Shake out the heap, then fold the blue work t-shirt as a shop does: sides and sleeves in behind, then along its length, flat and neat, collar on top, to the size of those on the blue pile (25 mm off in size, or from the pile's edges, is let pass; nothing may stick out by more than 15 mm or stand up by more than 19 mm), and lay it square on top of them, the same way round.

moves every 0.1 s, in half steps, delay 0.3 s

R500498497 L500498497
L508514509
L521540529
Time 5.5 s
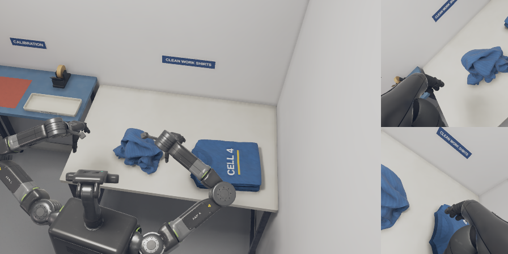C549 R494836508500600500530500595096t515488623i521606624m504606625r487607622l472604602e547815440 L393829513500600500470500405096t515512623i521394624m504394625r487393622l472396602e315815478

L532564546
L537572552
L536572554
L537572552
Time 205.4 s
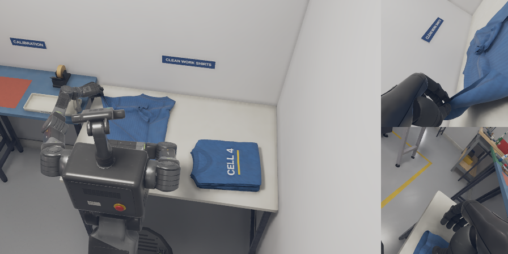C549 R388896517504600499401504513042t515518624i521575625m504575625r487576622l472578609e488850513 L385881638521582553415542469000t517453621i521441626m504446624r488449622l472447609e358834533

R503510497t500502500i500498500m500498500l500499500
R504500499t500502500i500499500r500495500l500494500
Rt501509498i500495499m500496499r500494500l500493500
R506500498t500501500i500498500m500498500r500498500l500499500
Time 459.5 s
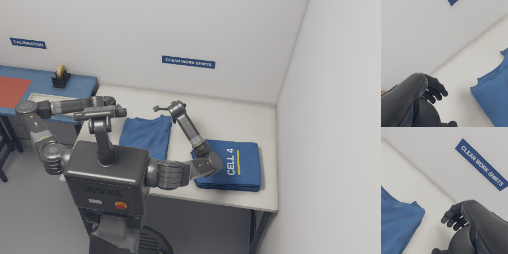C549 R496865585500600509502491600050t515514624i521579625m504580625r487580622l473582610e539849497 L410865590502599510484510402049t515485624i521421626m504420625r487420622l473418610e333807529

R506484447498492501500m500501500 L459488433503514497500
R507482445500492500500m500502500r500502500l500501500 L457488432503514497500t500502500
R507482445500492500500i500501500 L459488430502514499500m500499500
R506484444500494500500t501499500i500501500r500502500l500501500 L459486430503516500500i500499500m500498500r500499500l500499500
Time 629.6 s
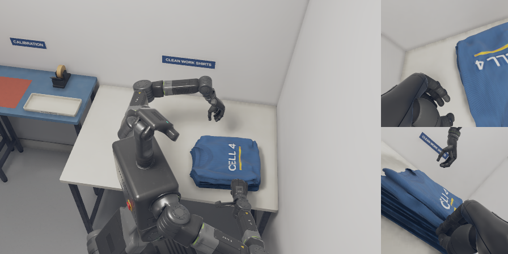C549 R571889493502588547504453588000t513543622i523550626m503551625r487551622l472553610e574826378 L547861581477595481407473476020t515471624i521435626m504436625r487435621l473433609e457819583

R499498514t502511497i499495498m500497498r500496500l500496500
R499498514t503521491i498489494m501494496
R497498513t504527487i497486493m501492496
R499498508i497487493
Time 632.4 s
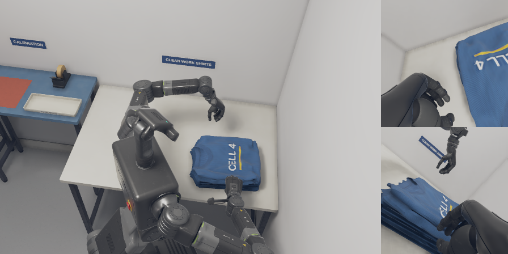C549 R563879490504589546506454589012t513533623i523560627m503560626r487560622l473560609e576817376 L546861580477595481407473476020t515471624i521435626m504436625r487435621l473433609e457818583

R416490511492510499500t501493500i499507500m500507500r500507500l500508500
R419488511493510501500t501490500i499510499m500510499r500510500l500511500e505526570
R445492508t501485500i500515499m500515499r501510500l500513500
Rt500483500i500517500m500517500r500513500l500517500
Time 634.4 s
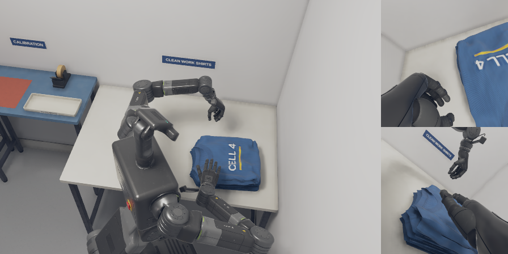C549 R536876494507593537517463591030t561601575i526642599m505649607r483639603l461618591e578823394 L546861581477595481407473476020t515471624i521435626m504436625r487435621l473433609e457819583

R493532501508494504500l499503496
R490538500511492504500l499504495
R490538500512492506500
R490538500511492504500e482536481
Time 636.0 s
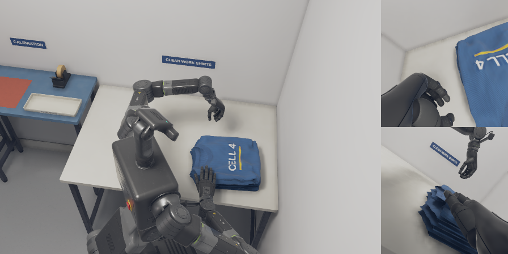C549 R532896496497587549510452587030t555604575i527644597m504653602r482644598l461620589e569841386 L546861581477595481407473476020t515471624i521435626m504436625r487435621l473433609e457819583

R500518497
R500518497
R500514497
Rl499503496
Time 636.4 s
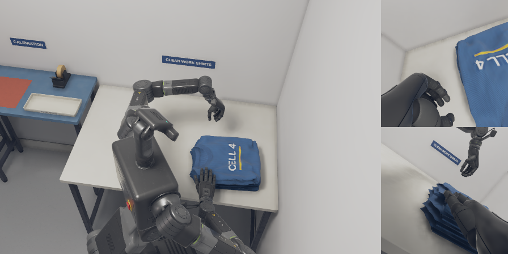C549 R532900496497587549510452587030t555604575i527644597m504653602r482644598l461620588e567844385 L546861581477595481407473476020t515471624i521435626m504436625r487435621l473433609e457819583

R499502498l499503496
Rl499503495
Rl499501498
Rl499501497
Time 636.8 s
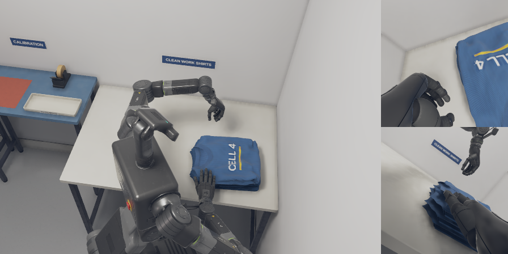C549 R532902496497587549510451587030t555604575i527644597m504653602r482645598l461622587e565846385 L546861581477595481407473476020t515471624i521435626m504436625r487435621l473433609e457819583

Rl499501497
Rl499501495
Rl499502494
Rl499503492
Rl499502495
Rl500500502
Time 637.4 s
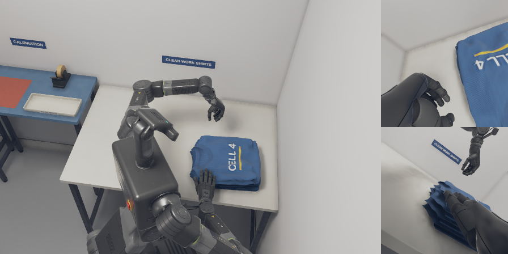C549 R532902496497587549510451587030t555604575i527644597m504653602r482645598l460623585e565846385 L546861581477595481407473476020t515471624i521435626m504436625r487435621l473433609e457819583

Rl501498505
Rl501498505
hold
Rl500499503
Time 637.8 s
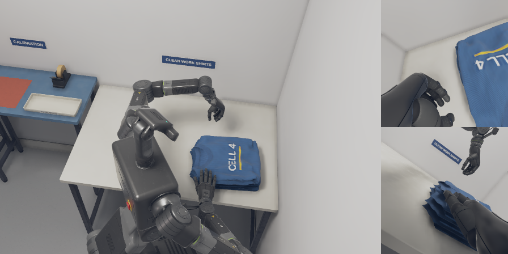C549 R532902496497587549510452587030t555604575i527644597m504653602r482645598l459625580e565846385 L546861581477595481407473476020t515471624i521435626m504436625r487435621l473433609e457819583

hold
hold
Rl501498502
hold
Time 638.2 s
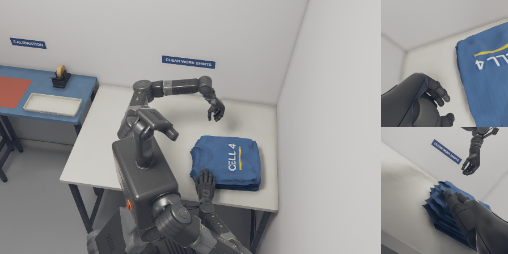C549 R532902496497587549510451587030t555604575i527644597m504653602r482645598l460624584e565846385 L546861581477595481407473476020t515471624i521435626m504436625r487435621l473433609e457819583

hold
Rl500500499
hold
R500498497
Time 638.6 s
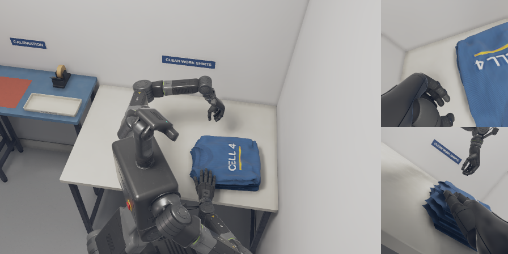C549 R532902496497587549510451587030t555604575i527644597m504653602r482645598l460622586e565846385 L546861581477595481407473476020t515471624i521435626m504436625r487435621l473433609e457819583

R500492497
R500486497
R502480499e513484507
R502480499
R502480499
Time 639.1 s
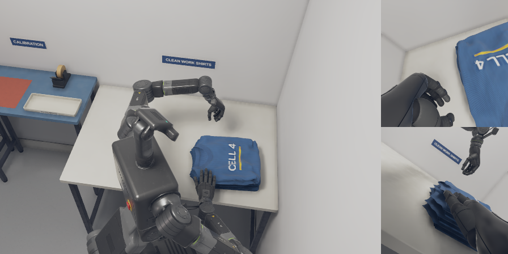C549 R532902496497587549510452587030t555604575i527644597m504653602r482645598l460623585e565846385 L546861581477595481407473476020t515471624i521435626m504436625r487435621l473433609e457819583

R500480497
R499480498
R502478499
R513476497
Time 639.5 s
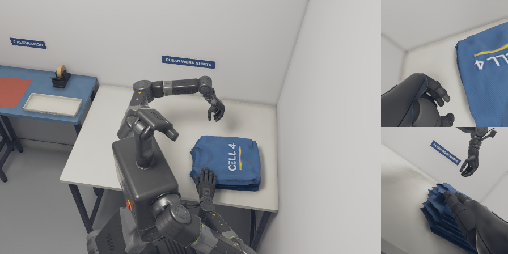C549 R532899496497587549510452587030t555604575i527644597m504653602r482645598l460622585e568843386 L546861581477595481407473476020t515471624i521435626m504436625r487435621l473433609e457819583

R525474493
R535472492
R536472491
R538472493
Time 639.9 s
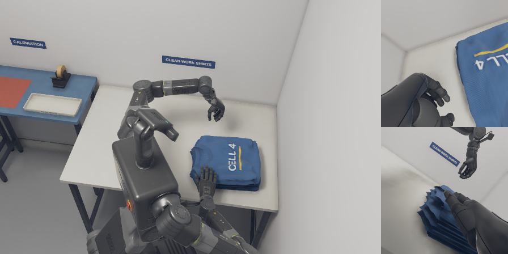C549 R533895496497587549510452587030t555604575i527644597m504653602r482645598l460622585e569840386 L546861581477595481407473476020t515471624i521435626m504436625r487435621l473433609e457819583

R534474491
R523480494
hold
hold
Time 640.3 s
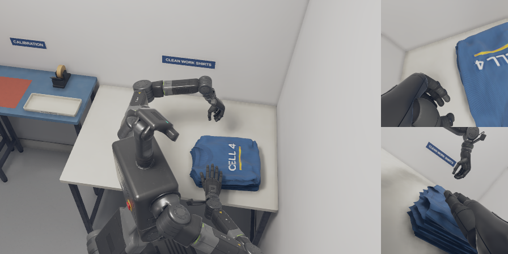C549 R540890495497587549510452587030t555604575i527644597m504653602r482645598l460622585e572835383 L546861581477595481407473476020t515471624i521435626m504436625r487435621l473433609e457819583

R500500497
hold
R513498497500502500500 L508500491501502494500t500501500m500499500r500499500l500499500
R540498499500504500500e507482497 L527506476503506485500
R568496499500506500500e509474495 L543512460505512475500t500501500i500499500
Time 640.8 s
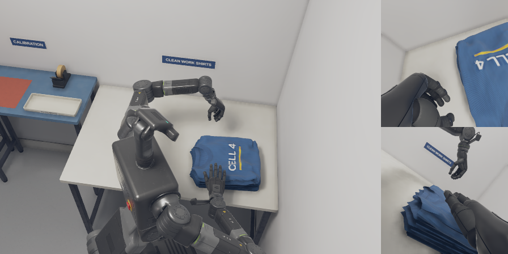C549 R543888494497587549510452587030t555604575i527644597m504653602r482645598l460622585e573832381 L546861581477595481407473476020t515471624i521435626m504436625r487435621l473433609e457819583

R581496501498506501500e509472495 L552516453506514469500m500499500r500499500l500499500
R582496500498506501500 L553516454506512467500t500501500i500498500m500498500r500499500l500498500
R581498501497508500500 L553516457506512467500r500499500
R580498500499508498500 L552516456506512467500t500502500i500498500r500498500
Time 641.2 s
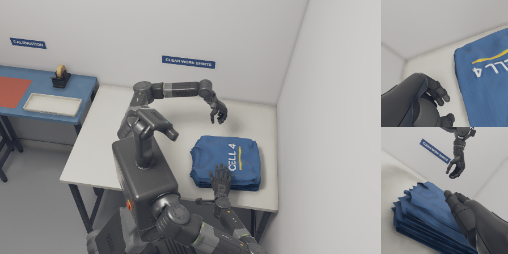C549 R551888494498587549512452587030t555604575i527644597m504653602r482645598l460622585e573829381 L552863576487598484403484480022t515472624i521435626m504435625r487434621l473432609e457820583

R578496501499508498500 L550516457506512467500m500499500
R580496500498508501500 L550518457508512468500t500502500m500499500r500498500l500499500
R581496501498508501500 L550518457508512468500i500499500m500499500
R581496501498506501500 L552518456505514468500t500502500i500498500m500498500r500499500l500498500
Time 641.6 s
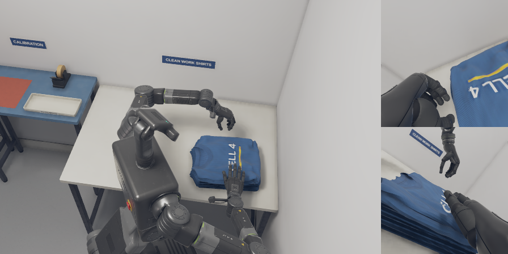C549 R567887495500588548516453587030t555604575i527644597m504653602r482645598l460622585e575826380 L563866568507599488401505488025t515473624i521433626m504433625r487432621l473430609e458825581

R578498501499506498500 L551518458505512468500
R567496500499506498500 L544514465504510473500
R537496498 L524506475503506485500
L507500492502502493500
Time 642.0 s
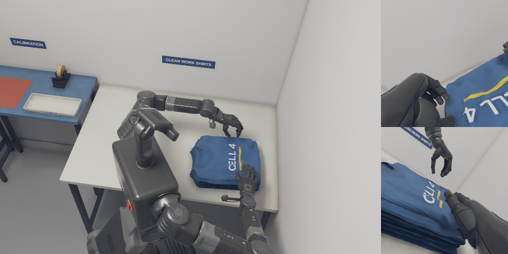C549 R583887495501589546521454587030t555604575i527644597m504653602r482645598l460622585e576823381 L574870560527596490404526497029t515475624i521431626m504431625r487431621l473429609e460832579

hold
R497498500
hold
L499498498
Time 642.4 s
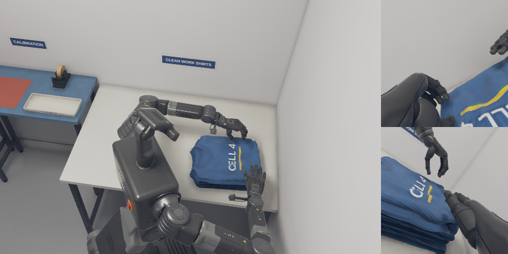C549 R590887495503589546522455586030t555604575i527644597m504653602r482645598l460622585e576822382 L579872557535593491407536501030t515476624i521430626m504430625r487431621l473428609e462836576

hold
R497500500
hold
hold
hold
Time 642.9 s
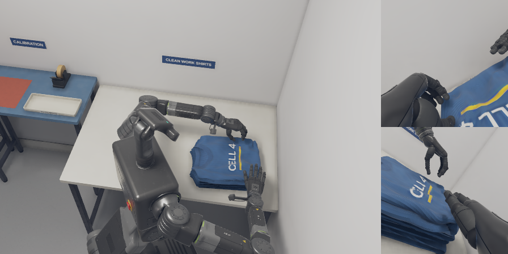C549 R590887495503589546522455586030t555604575i527644597m504653602r482645598l460622585e576822382 L579872557536593491407536501030t515476624i521430626m504430625r487431621l473428609e462836576

Lt503499501i500497500
Lt525488499i501481500m500489503r500496501l499499500
Lt546468487i502458494m500464504r499483502l497491500
Lt548449470i504440479m500434490r497452496l492476495
Lt525440458i504451477m500437479r496438482l490461486
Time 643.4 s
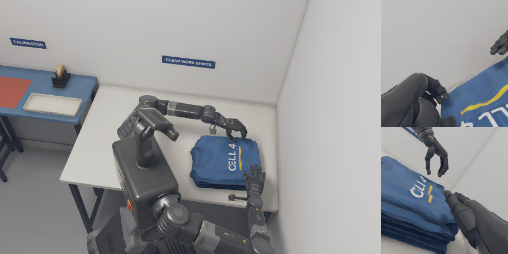C549 R589887495503589546522455586030t555604575i527644597m504653602r482645598l460622585e576822382 L579872557536593491407536501031t517475625i521428626m504430625r487431621l473428609e462836576

Lt496449461i503472480m501460479r496446474l491461478
Lt487471478i502488488r498471479
Lt492490492m500491492r499490490l498489490
Lt494496498i500496496m500493493r500497497l499495495
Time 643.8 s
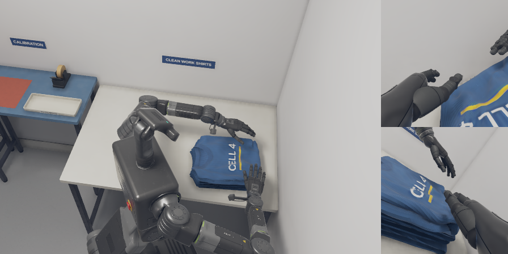C549 R589887495503589546522455586030t555604575i527644597m504653602r482645598l460622585e576822382 L579872557536593491407536501039t572417589i526365606m504361615r484374613l464396601e462836576

R499500498 L499506498
R499504498 L502528499l500499499
R497510497 L503548500t498499499
R495512497 L504556502
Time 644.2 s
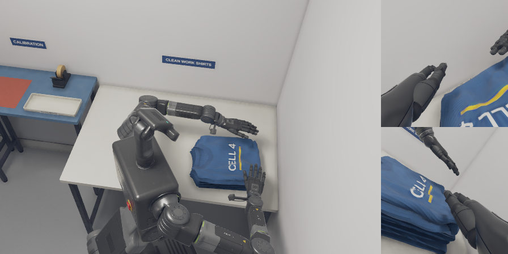C549 R589887495503589546522455586030t555604575i527644597m504653602r482645598l460622585e576822382 L579872557536593491407536501030t559398575i527358598m504349604r482356598l460378586e462836576

R495512497 L504556502l500500499
R496510498 L503556500l500501500
R497512497 L503550500
R497516497 L502536499
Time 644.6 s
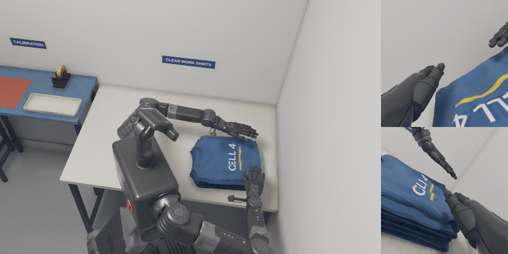C549 R589889495503589546522455586030t555604575i527644597m504653602r482645598l460622585e576824382 L580881557535593491407536501029t555396574i527357597m504347602r482355598l460377585e463839575

R497518497 L499524498l500499500
R499520498 L497518500e503500500
R500518500 L499518498
R499520498 L499518498l500500499
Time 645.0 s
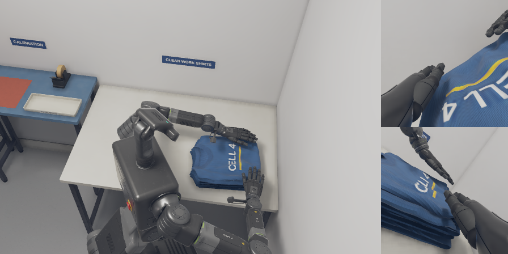C549 R589892495503589546522455586030t555604575i527644597m504653602r482645598l460622585e575826382 L580890558535593491407536501029t555396574i527357597m504347602r482355598l460378585e464843572

R499518498 L499518498
R497518497 L499518498
R499518498 L499518498l500499499
R499518498 L499518498
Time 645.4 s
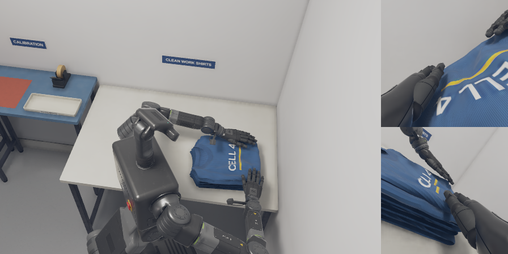C549 R589896495503589546522455586030t555604575i527644597m504653602r482645598l460622585e573830382 L580893558536593491407536501029t555396574i527357597m504347602r482355598l460377585e464843572

R499516498 L497514500l499498498
L499508498l499498498
hold
hold
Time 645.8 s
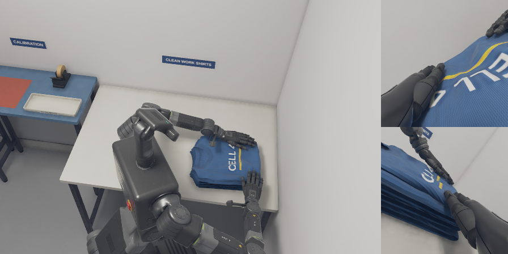C549 R589900495503589546522455586030t555604575i527644597m504653602r482645598l460622585e572834383 L580897558536593491407536501029t555396574i527357597m504347602r482355598l460377586e465844571

hold
Ll500501501
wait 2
R500502500 L499500498
R500504500 L499502498
R498506501 L499504498
R497504500 L499504498
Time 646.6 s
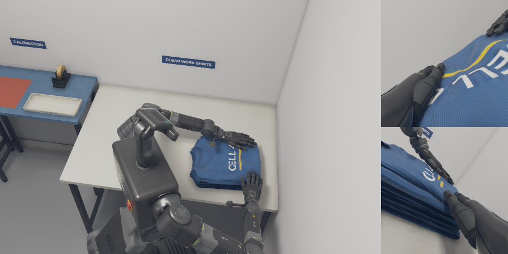C549 R589901495503589546522455586030t555604575i527644597m504653602r482645598l460622585e571835383 L580898558536593491407536501029t555396574i527357597m504347602r482355598l460377585e465845571

hold
hold
hold
hold
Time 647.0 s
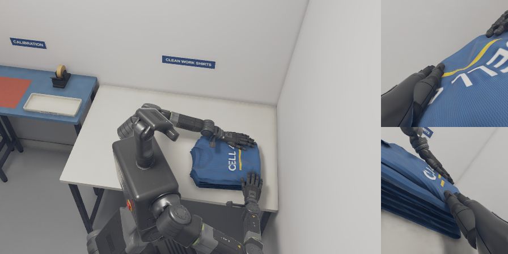C549 R588902495503589546522455586030t555604575i527644597m504654602r482645597l460622585e571836383 L580899558536593491407536501029t555396574i527357597m504346602r482355598l460377585e465845570

R499490498 L499488498
R499480498 L499480498
R499472498r501500500 L497472500
R499472498 L497470500
R499470498 L499470498
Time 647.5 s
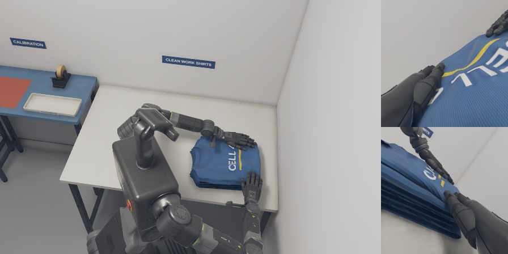C549 R589902495503589546522455586030t555604575i527644597m504654602r482645597l460622585e571836383 L580899557536593491407536501029t555396574i527357597m504346602r482355598l460377585e465845570

R499472498 L500470500
R499472498r499500500 L500470497
R499472498 L496470498
R499476498 L472480494
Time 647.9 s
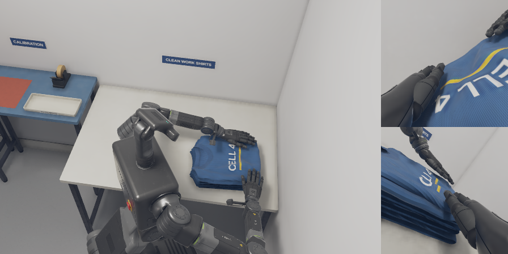C549 R588896495503589546522455586030t555604575i527644597m504654602r483645597l460622585e573832382 L580894558536593491407536501029t555396574i527357597m504346602r482355598l460377585e464844572

R499482498 L445488493
R499488498 L426494491
R499488498 L423494488
R499488498 L423496488
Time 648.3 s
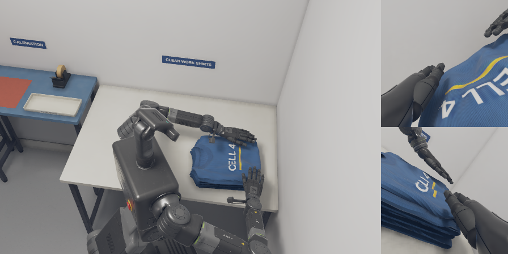C549 R589892495503589546522455586030t555604575i527644597m504654602r482645597l460622585e575827382 L579890557536593491407536501029t555396574i527357597m504346602r482355598l460377585e462842573

R499488498 L426496488
R499488498 L424496489
R499490498 L430496490
R499492498 L452504492
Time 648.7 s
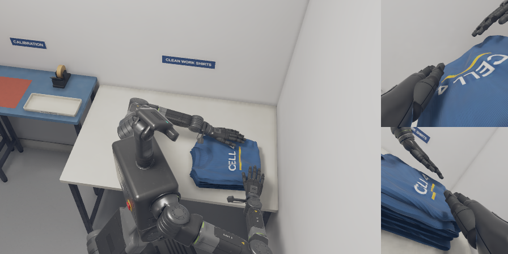C549 R588890495503589546522455586030t555604575i527644597m504654602r482645597l460622585e575825382 L563889555536593491407536501029t555396574i527357597m504346602r482355598l460377585e449840575

L479512496
L497518497
L500520497
L500520497
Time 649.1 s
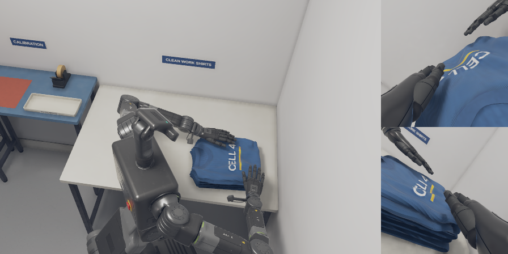C549 R588889495503589546522455586030t555604575i527644597m504654602r482645597l460622585e576824382 L552889554536593491407536501029t555396574i527357597m504346602r482355598l460377585e438836575

L499520498
L499518498
L499518498
L500518500
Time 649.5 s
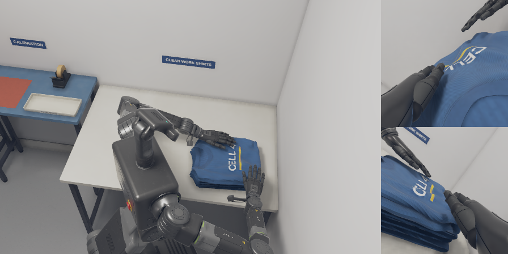C549 R588889495503589546522455586030t555604575i527644597m504654602r482645597l460622585e576824382 L552893554536593491407536501029t555396574i527357597m504346602r482355598l460377585e438838574

L500518500
L499512498
L499504498
hold
